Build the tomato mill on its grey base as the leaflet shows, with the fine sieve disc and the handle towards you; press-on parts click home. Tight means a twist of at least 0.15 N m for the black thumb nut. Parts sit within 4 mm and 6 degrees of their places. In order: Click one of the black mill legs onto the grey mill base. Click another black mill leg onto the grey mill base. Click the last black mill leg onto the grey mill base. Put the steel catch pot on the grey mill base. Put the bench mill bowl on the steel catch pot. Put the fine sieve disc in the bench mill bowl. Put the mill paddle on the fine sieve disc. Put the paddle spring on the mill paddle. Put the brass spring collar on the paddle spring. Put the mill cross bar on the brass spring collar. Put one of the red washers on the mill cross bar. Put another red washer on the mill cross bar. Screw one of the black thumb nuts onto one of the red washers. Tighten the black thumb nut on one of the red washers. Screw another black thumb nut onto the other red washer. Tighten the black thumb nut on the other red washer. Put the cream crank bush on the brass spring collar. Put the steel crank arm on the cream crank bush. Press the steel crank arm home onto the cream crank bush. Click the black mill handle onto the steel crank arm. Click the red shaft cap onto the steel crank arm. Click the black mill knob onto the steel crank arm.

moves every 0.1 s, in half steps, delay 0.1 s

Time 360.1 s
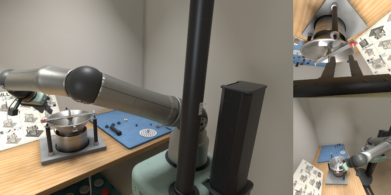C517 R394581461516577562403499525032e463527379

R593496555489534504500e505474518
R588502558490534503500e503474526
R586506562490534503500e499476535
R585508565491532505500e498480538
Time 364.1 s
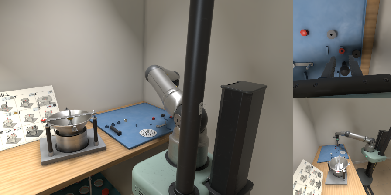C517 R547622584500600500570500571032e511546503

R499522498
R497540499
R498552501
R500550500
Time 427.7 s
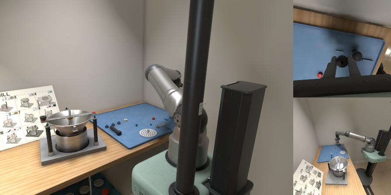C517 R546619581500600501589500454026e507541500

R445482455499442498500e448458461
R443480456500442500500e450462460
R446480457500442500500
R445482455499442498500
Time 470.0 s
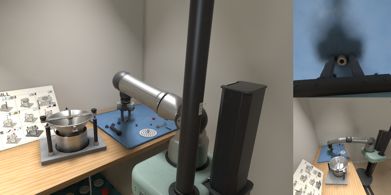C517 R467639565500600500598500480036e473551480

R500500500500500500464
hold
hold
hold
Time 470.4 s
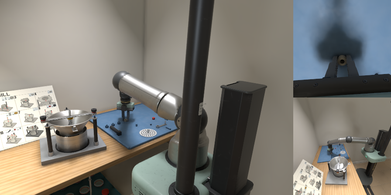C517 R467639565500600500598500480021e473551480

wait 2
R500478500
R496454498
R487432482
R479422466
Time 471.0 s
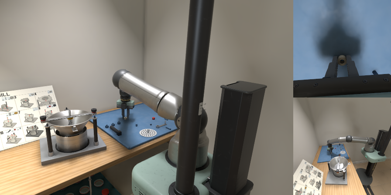C517 R466632564500600500598500480021e473544477

R468422452e476448445
R459430440
R454440434
R453444430
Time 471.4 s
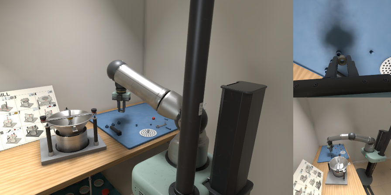C517 R458615553500600501598500480021e467532464

R450450427
R449454426e480466428
R448454424e482470428
R448454424e490470430
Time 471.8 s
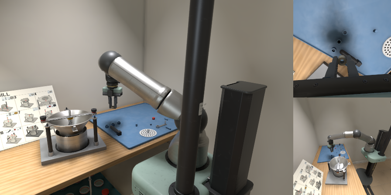C517 R447604536500600500598500480021e463524448

R449456426e496470431
R449456426e497472435
R448456424e498474436
R449456426e502478439
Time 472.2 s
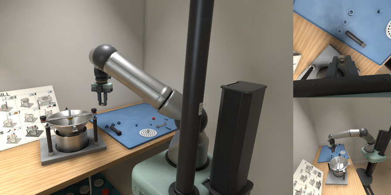C517 R435594519500600500598500480021e463517433

R448454424e504480442
R448456424e505482444
R448456424e504486447
R448460424500502500500
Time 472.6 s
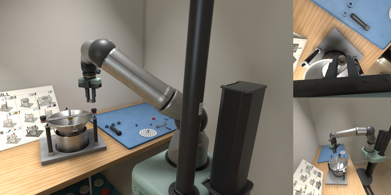C517 R423584502500600500598500480021e463513420

R447466422
R446478420
R453502430
R462522446e491516468
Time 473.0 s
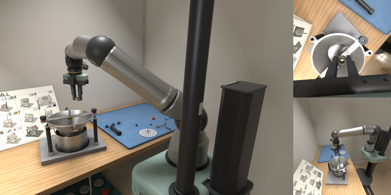C517 R412578484500600501598500479021e464512410

R477532467
R489534485
R498522497
R500508500
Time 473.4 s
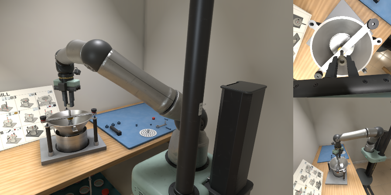C517 R407584478500600500598500479021e462515407

hold
hold
R498502501
R498506501
R498510501
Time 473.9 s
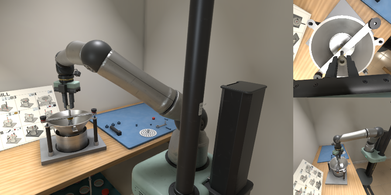C517 R407585478500600500598500479021e462515407

R500512500
R500512500
R500510500
R500510500
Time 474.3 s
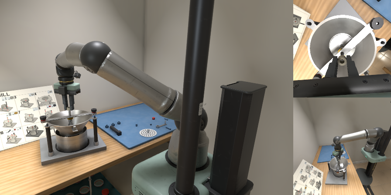C517 R407588478500600500598500479021e462516407

R500510500
R500510500
R500510500
R500510500
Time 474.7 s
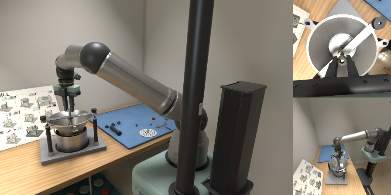C517 R407590478500600500598500479021e461517407

R500512500
R500512500
R500510500
R500510500
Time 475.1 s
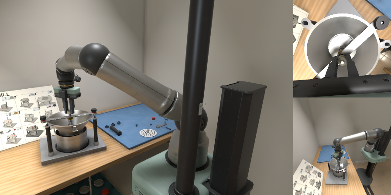C517 R407592478500600500598500479021e461518407

R500510500
R500510500
R500510500
R500508500
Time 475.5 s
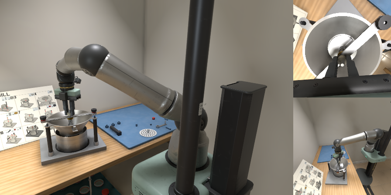C517 R407595478500600500598500479021e460518407

hold
hold
hold
R500500500500500500512
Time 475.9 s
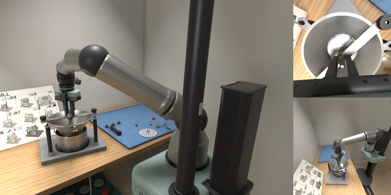C517 R407595478500600500598500479021e460519407

hold
hold
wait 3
R500476500e502498496
R504450502
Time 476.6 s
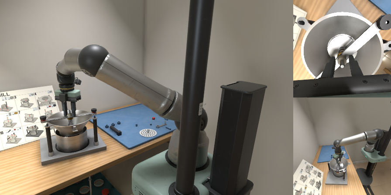C517 R407595478500600500598500479033e460518407

R516432507500502500500
R530426517500504500500
R554442531500508500500
R578468543499514498505e520470507
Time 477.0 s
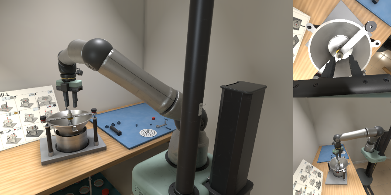C517 R412580481500600501597500477033e466511408

R589494551499516498500e515480510
R589514551500514500500e512484514
R591526552500514500500e508488518
R589532551500514500500e505492525
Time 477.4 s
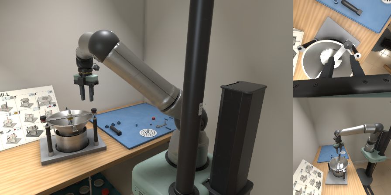C517 R432580492500600500594500466038e469507412

R586538550500514500500e502498529
R588542549502514499500
R585542548501514497500
R584542547499514498500
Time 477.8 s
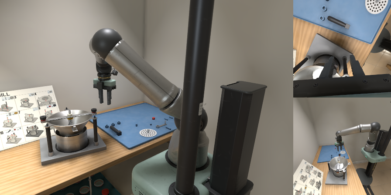C517 R451589503500600500590500456038e469506419

R585544548500514500500e497510548
R585544548500514500500e495514551
R585544548500514500500e499514558
R585544548502514499500e502514561
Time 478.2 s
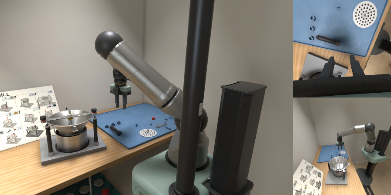C517 R470598514500600500584500446038e469509432

R587544547502514499500e504516564
R584544547500514500500e507520569
R585542548500514500500e512524574
R585542548500514500500e515526574
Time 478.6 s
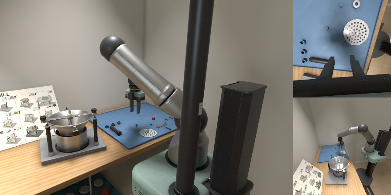C517 R490609525500600500578500437038e470513447

R585542548500514500500e518528577
R585544548500514500500e523530577
R582542548502514499500e525532573
R575540543502512499500e529532567
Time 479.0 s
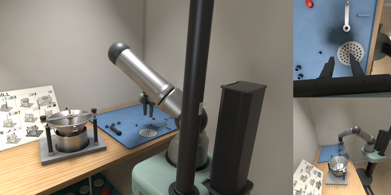C517 R509618536500600499571499429038e475520465

R558530534500510500500e524526551
R540520521501506502500e517518534
R519510510e509508516
R505502504502502499500e502502503
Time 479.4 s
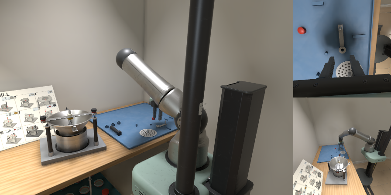C517 R520624542500600500566500425038e480525473

hold
hold
R502504499
R502512499
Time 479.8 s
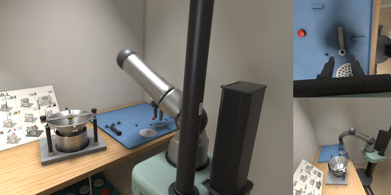C517 R520624543500600500565500424038e480525473

R500530500
R500546500
R500548500
R500540500
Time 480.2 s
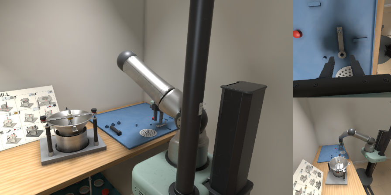C517 R521632543501600500565500424038e480529476

R500530500
R500520500e497516506
R500510500
hold
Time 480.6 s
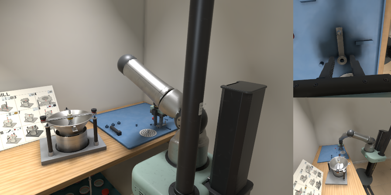C517 R521638543500600500565500424038e479532478

hold
R500500500500500500462
hold
hold
